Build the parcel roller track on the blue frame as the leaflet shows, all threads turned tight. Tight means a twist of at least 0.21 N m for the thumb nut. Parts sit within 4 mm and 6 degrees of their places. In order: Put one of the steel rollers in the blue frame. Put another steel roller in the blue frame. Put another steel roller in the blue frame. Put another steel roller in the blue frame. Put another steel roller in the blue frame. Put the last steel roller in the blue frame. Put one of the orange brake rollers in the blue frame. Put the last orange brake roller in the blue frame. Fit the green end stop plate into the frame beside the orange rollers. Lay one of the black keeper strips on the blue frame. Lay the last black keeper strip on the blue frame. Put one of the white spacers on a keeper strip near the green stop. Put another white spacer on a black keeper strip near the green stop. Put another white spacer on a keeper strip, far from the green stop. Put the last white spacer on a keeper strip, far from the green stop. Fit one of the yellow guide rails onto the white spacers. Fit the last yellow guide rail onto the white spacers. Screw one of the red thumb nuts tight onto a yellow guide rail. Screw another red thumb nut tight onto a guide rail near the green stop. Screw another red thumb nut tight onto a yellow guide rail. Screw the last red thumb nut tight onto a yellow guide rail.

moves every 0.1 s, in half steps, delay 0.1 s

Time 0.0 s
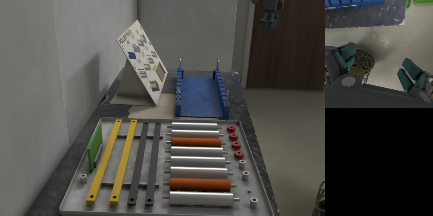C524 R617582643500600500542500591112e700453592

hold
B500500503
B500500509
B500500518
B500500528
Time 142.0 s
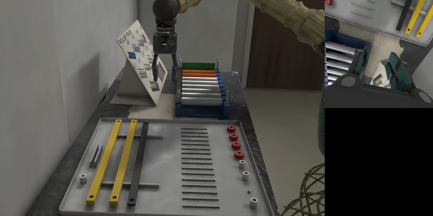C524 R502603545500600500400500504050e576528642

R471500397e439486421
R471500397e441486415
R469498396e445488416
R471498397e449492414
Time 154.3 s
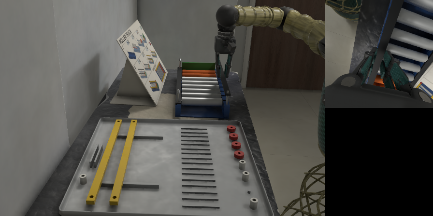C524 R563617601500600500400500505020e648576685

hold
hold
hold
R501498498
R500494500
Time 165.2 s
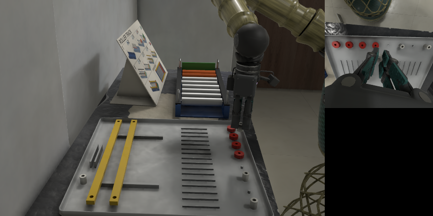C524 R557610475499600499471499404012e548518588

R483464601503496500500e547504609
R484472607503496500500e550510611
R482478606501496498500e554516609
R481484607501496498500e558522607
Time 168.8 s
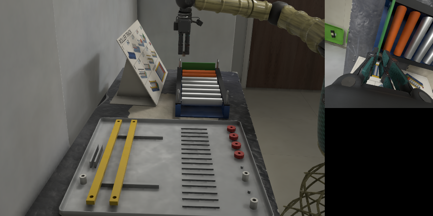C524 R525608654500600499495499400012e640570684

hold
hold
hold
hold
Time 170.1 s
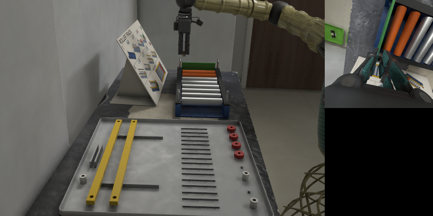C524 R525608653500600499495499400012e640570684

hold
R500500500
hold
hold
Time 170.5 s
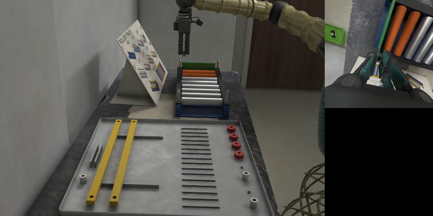C524 R525608654500600499495499400012e640570684

hold
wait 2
R501496496
R501496496
hold
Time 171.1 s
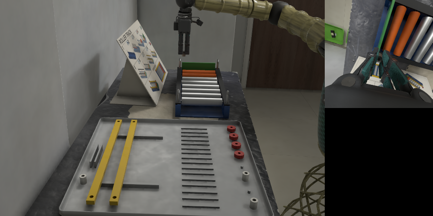C524 R525608653500600499495499400012e640570684

hold
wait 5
R492502501
R482508504
R479514505e484500498
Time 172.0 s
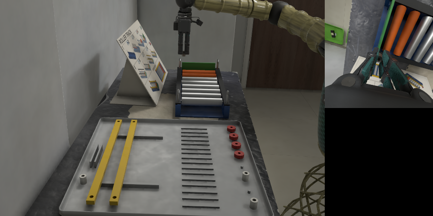C524 R524608653500600499495499400012e639570684

R485518504
R492522501
R497520500
R500524500
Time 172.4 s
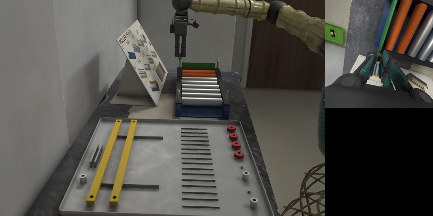C524 R521612654500600499495499400012e637569683

R501516498
R502506497
R500500497
R500498497
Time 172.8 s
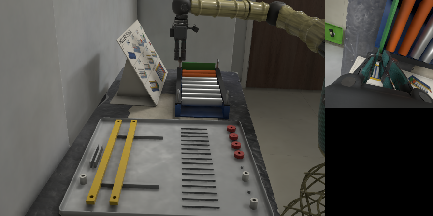C524 R521616655500600499495499400012e637570683

hold
hold
R501504498
R501512498
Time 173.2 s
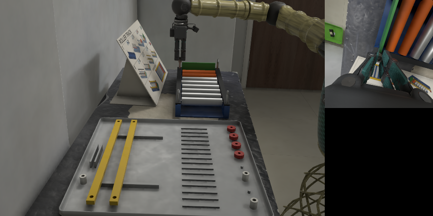C524 R521616654500600499495499400012e637570683

R501524498
R501534498
R501528498
R500516497
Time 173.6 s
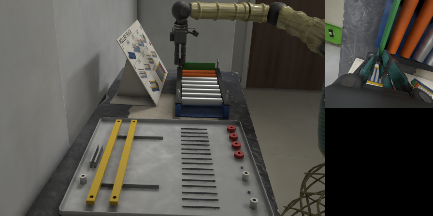C524 R521622655500600500495500400012e638571683

hold
hold
R501498498
hold
hold
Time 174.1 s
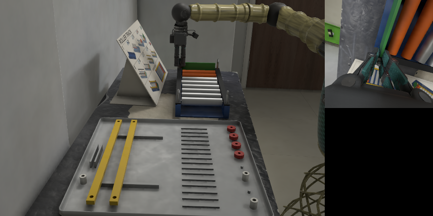C524 R521623655500600499495499400012e638571683

hold
R500500497500498500514
hold
R501498498500500500500
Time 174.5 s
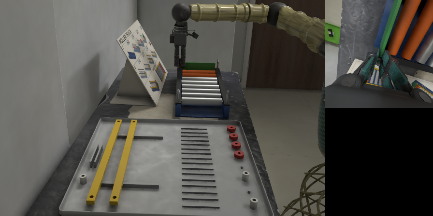C524 R521623654500600499496499400017e638571683

hold
R500494500
R501488498
R500472497
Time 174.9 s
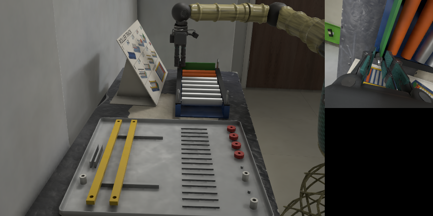C524 R521623655500600499495499400026e638571683

R500452497
R501440488
R507436470
R510448443
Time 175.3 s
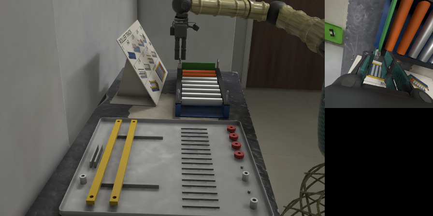C524 R521612653500600499495499400026e637570683

R514468413
R516486396
R518496390
R518500390
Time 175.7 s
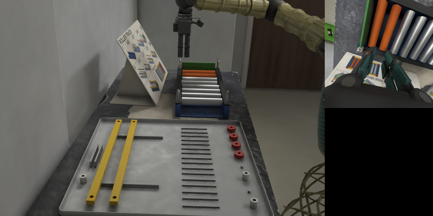C524 R524606634500600500495500400026e634566682

R518500394e470492493
R518500394e469486492
R518504397e464476489
R518500394e455474484
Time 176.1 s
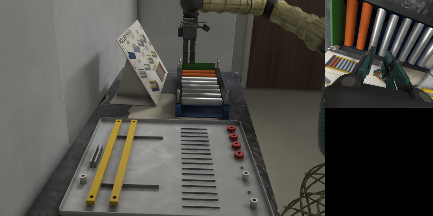C524 R529606611500600500495500400026e628563681

R518500390
R518500390
R516500393499500502500
R516500393
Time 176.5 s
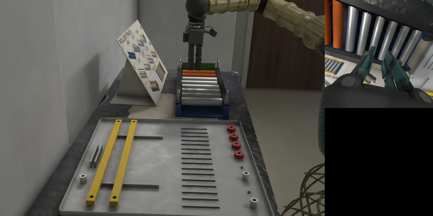C524 R533606588500600500495500400026e617556676

R517498391e434464465
R519498393e432466461
R518500394e428462453
R516502393e426460449
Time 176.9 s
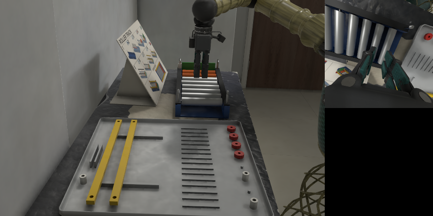C524 R537606565500600500495500400026e602547668

R517500391e425458440
R517500391e425462436
R517500391e425464430
R517500391e425462423
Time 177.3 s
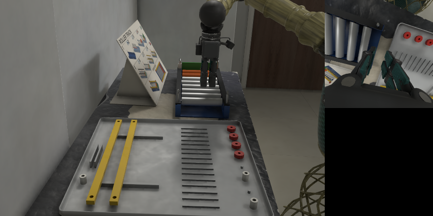C524 R542606541500600500495500400026e586538655

R517498391e427464420
R516500393e431468415
R517500391e433468409
R516500393e438470405
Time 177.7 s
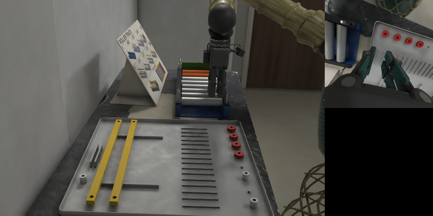C524 R546606518500600501495501400026e570530637

R517500391e440472402
R517500391e445478398
R517500391e449480396
R516502393e455482395
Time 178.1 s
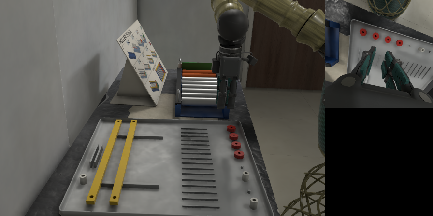C524 R550606494500600500495500400026e557523615

R516504393e460484392
R516510393e463490391
R516514393e467496389
R516522396499500502500e468504390
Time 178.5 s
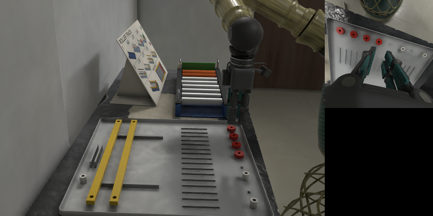C524 R554608471500600501495501400026e548519591

R516534400e472512393
R514546413e476518404
R510558435e480526426
R505560459e482530447
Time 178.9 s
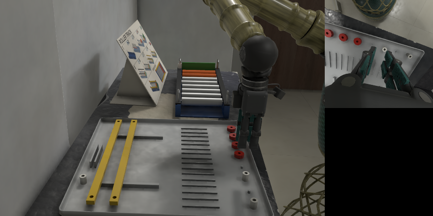C524 R558616451500600501495501400026e542521567

R501554481e486526472
R499540494
R500524500
R500510500
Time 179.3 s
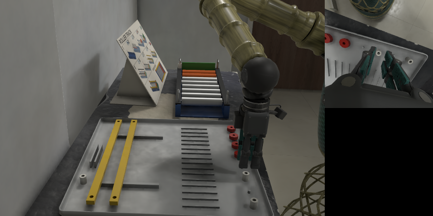C524 R559627447500600500495500400026e539527559

hold
hold
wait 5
R499500502
R500502503
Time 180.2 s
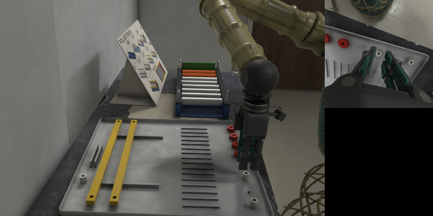C524 R559627448500600500495500400026e539527559

hold
R500500500
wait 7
R500506500500500500504
R501516498
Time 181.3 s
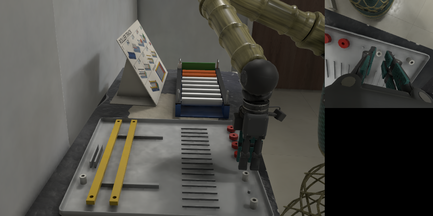C524 R559627448500600500495500400026e539527559

R503530500e492518494
R502540501e490524493
R500534500e492520494
R500520500
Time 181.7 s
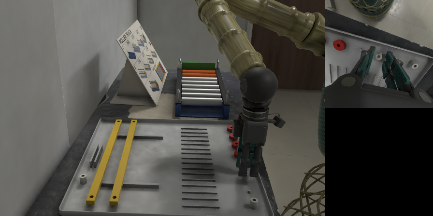C524 R559634448500600500495500400030e538530558

hold
hold
R501500498
hold
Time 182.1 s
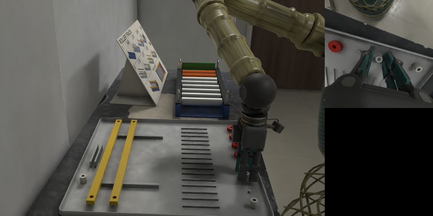C524 R559636448500600500495500400030e537532557

hold
hold
R500500500500500500470
hold
hold
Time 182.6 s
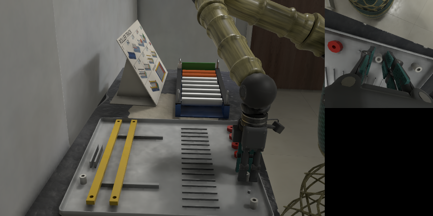C524 R559636448500600500495500400027e537532557

hold
R500494500
R500486500
R500474500
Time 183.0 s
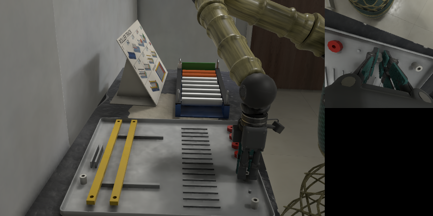C524 R559636448500600500495500400013e537532557

R500458500
R500456500e507484510
R500470500e504492508
R500486500
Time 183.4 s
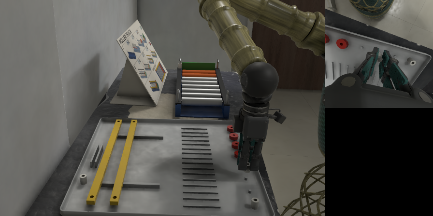C524 R559628448499600500495500400013e539528559

hold
hold
R500498500
hold
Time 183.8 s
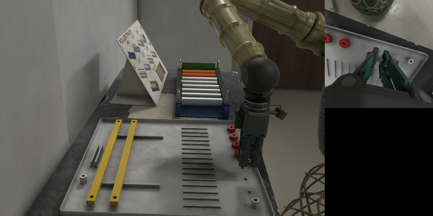C524 R559626448500600500495500400013e539527559

hold
hold
Re490524507
Re482546511
R500502500e481554513
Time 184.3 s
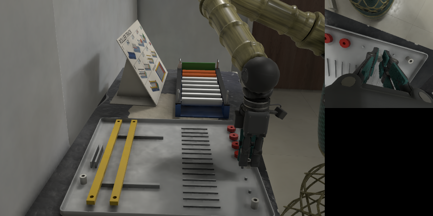C524 R559626448500600500495500400013e539529560

Re483548513
hold
hold
R500500500
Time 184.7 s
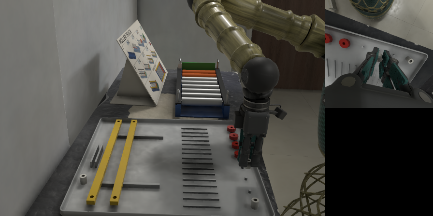C524 R559626448500600500495500400013e535538562

hold
hold
hold
R500490500
R500478503
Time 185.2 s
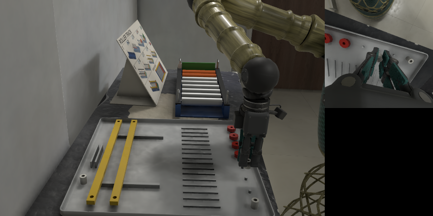C524 R559626448500600500495500400013e535538562

R502454514e508482523
R503434530e513472539
R504426552e520466564
R506430574e526466583
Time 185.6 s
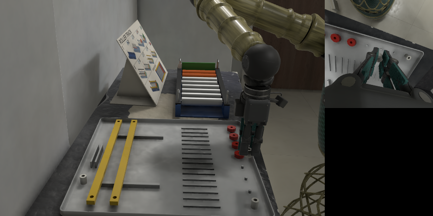C524 R559617451500600500495500400013e537533567

R509444590e530476598
R507458599e533484608
R508468605e536494610
R507476606e540500611
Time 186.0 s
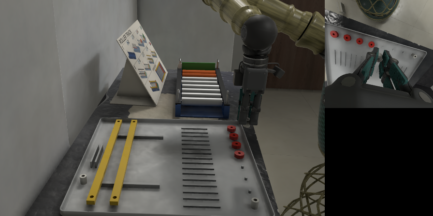C524 R560604470499600499495499400013e544527588

R507484609e547506613
R509488610e553512615
R509492610e558516614
R508494612e564522613
